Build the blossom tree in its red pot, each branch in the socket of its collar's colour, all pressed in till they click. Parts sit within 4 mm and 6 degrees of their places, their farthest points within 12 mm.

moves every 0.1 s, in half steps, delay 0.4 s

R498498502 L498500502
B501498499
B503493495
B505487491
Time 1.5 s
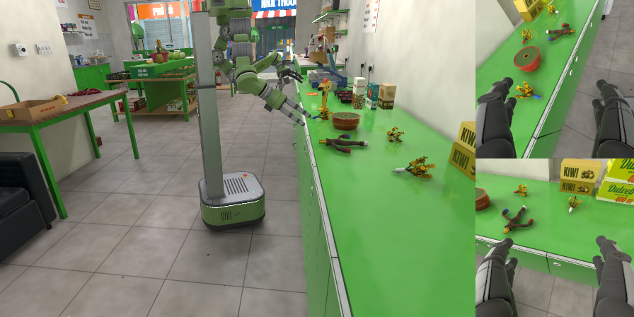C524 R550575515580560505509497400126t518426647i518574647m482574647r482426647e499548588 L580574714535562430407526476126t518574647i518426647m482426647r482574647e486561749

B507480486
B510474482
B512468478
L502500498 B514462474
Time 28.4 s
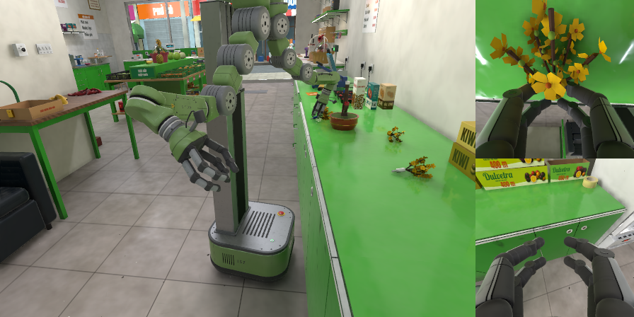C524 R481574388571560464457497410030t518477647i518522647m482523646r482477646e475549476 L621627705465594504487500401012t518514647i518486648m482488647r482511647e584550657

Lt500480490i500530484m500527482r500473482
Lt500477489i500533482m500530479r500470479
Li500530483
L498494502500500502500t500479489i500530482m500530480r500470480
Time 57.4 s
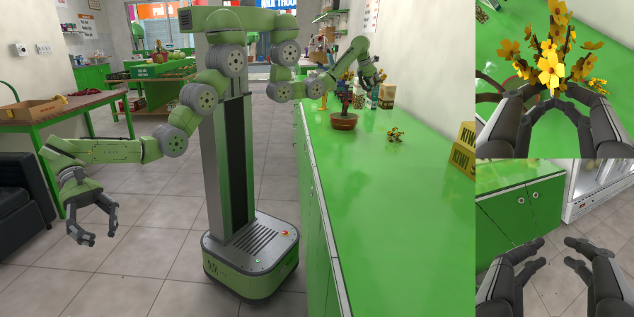C524 R408603379553560441428497431030t518477647i518522647m482523646r482477646e433577464 L668571621543587525542505409005t518510645i518489645m482496645r482505644e581562589

L446460573513496474500
L453472564512498479500
L463488550510500483500
L478504533507500489500
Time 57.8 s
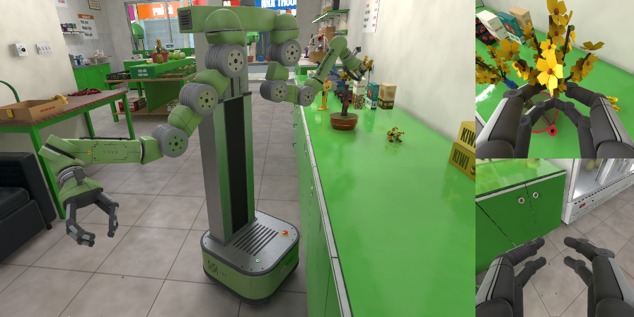C524 R408603379554560441428497431030t518477647i518522647m482523646r482477646e433577464 L657556639566565537545505411005t518510644i518489645m482496645r482505644e570571591

L490518517
L499520506500498498500
L502516502
L502510502
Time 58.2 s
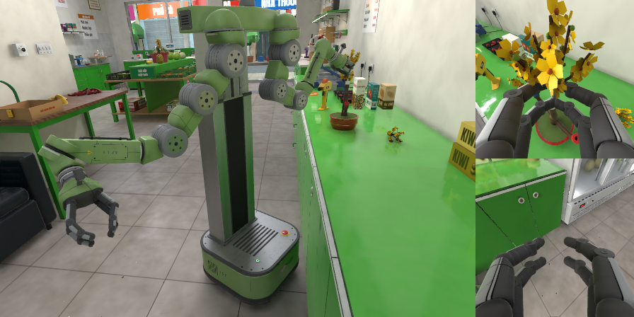C524 R408603379554560441428497431030t518477647i518522647m482523646r482477646e433577464 L648551650574552542546506412005t518510644i518489645m482496645r482505644e562576592

hold
L502502502
hold
hold
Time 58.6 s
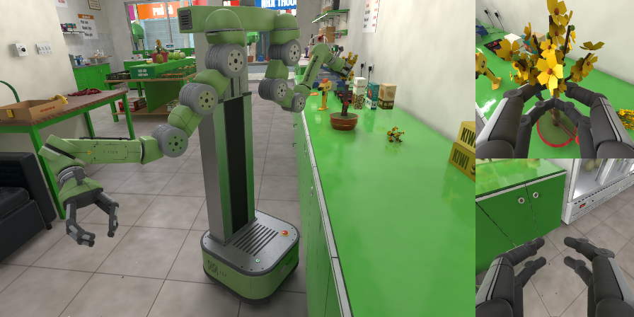C524 R408603379554560441428497431030t518477647i518522647m482523646r482477646e433577464 L646554652575550543547505412005t518510644i518489645m482496645r482505644e560578591

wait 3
L502502502
hold
L502502502
hold
hold
L502502502
L502504502
L504506502498500502500
L504510502
L502512502
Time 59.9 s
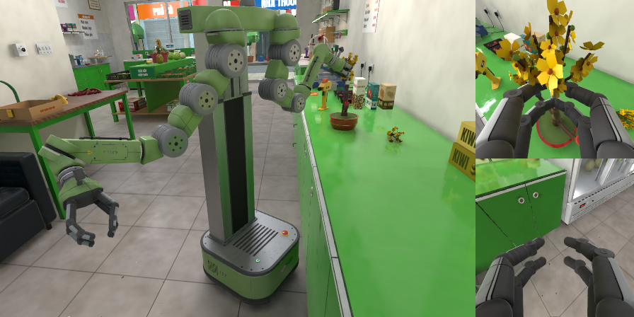C524 R408603379554560441428497431030t518477647i518522647m482523646r482477646e433577464 L647555652575550543547505412005t518510644i518489645m482496645r482505644e560579591

L500514502
L500514502
L502512502
L502508502
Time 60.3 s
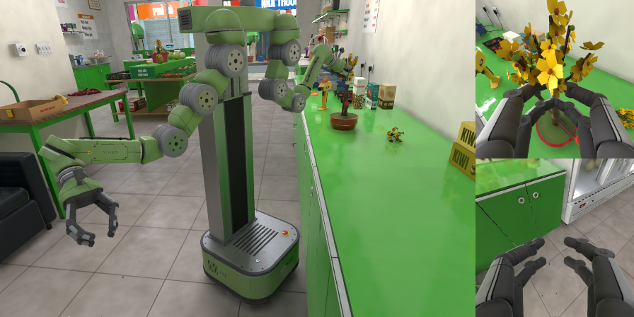C524 R408603379554560441428497431030t518477647i518522647m482523646r482477646e433577464 L647556652575551543547505412005t518510644i518489645m482496645r482505644e560579591

hold
hold
hold
L502506502
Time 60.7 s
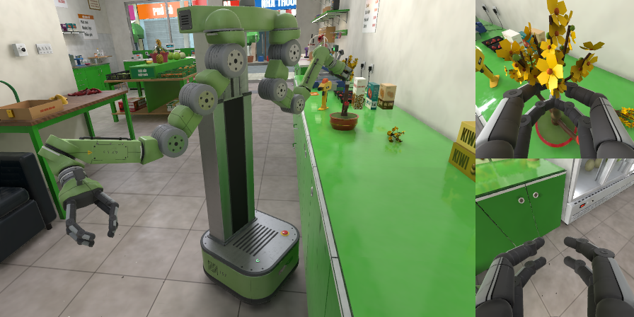C524 R408603379554560441428497431030t518477647i518522647m482523646r482477646e433577464 L647559652575551543547505412005t518510644i518489645m482496645r482505644e559580590

L502512502
L500518502
L500524502
L502530502
L504538504
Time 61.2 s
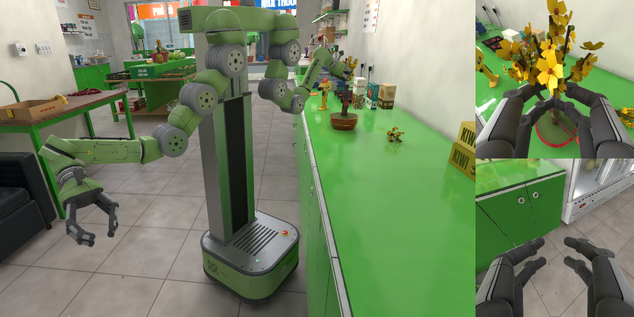C524 R408603379554560441428497431030t518477647i518522647m482523646r482477646e433577464 L647560652575551543547505412005t518510644i518489645m482496645r482505644e558580590

L504546504t500461469i500552450m500551444
L504556504
L504560504
L506562503
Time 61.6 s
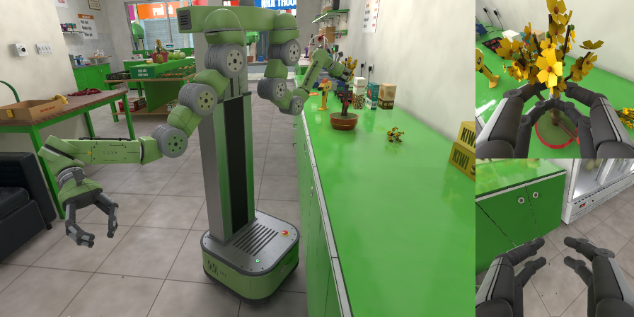C524 R407603379554560441428497431030t518477647i518522647m482523646r482477646e433577464 L647560652576549543547505412005t519510644i518489645m482496645r482504644e557581589

hold
hold
L507552505e495512494
L507542505e498508496
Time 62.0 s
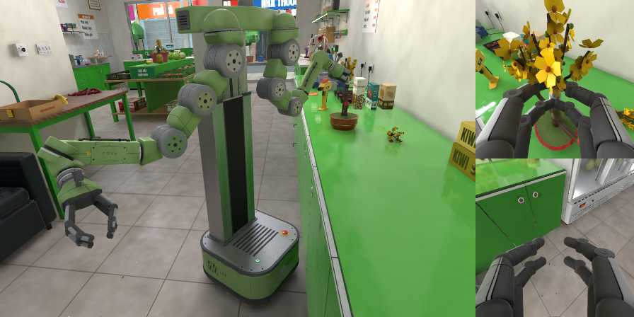C524 R407604379554560441428497431030t518477647i518522647m482523646r482477646e433577464 L646561652576547544547505412005t520510644i518488645m482496645r482505644e556583588

L507526505e502502502
L506512503
L506502503
L504494504
L504494502
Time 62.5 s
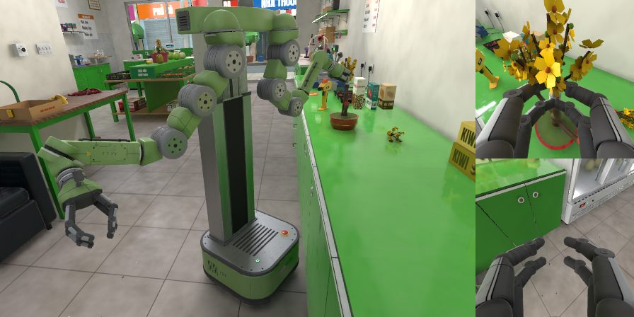C524 R407603379554560441428497431030t518477647i518522647m482523646r482477646e433578464 L646561652576548544547505412005t520509644i518489645m482496645r482505644e557583588

hold
hold
L502498502t500478487i500533480m500533477r500468478
Lt501500500i500501500m500501500r500499500
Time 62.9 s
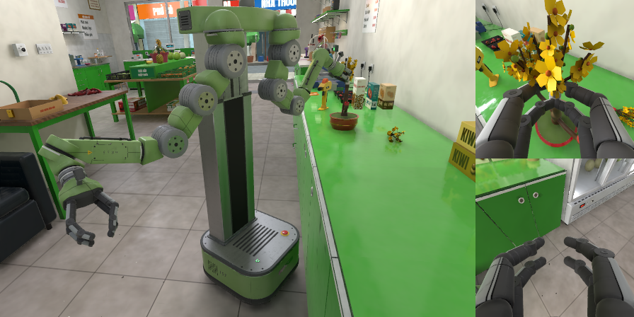C524 R408603379554560441428497431030t518477647i518522647m482523646r482477646e433578464 L647560652574551543547505412004t519510644i518489645m482496645r482505644e558581590

Lt500501500i500499500m500499500r500501500
L504500502t500501500i500499500r500501500
Lt500501499i500499499m500500499r500501499
Lt500501499i500499499m500499499r500501499
Lt500510500i500491500m500488500r500512500
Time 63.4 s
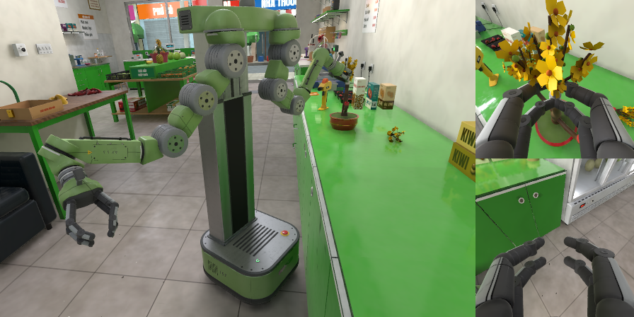C524 R408603379554560441428497431030t518477647i518522647m482523646r482477646e433577464 L647560652574552543547505412005t519510644i518489645m482496645r482505644e558581590

Lt500514502i500488501m500485501r500514502
L496500498t500515502i500489501m500486501r500513502
L489498495t500506501i500497501m500492501
L481496490t500499501r500504501
